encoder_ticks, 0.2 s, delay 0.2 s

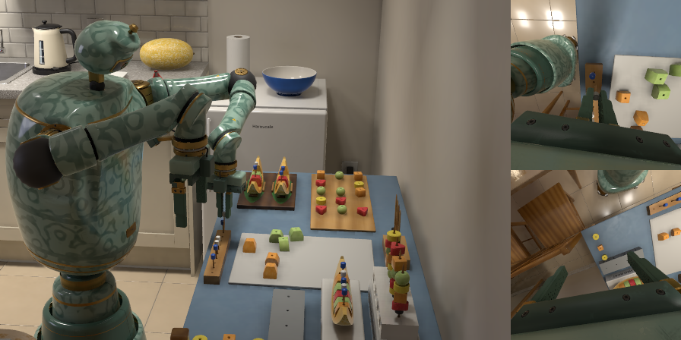R joints 137 61 -106 102 157 -130 87, 454 -344 1130, 0 0 -100, 0 100 0, 110. L joints 107 38 -110 128 110 -87 23, 374 132 897, 0 -1 -100, 100 -3 0, 11. Torso joints 285. Base. Camera 901 -1559 1721, -23 90 -37, 97 25 1
3602,2747,846,3204,3836,573,3037,110,3266,2477,792,3499,3305,1061,2312,11,285,0,0,2048

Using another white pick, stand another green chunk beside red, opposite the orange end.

3602,2747,846,3204,3836,573,3037,110,3291,2529,838,3372,3396,1026,2120,9,285,0,0,2048
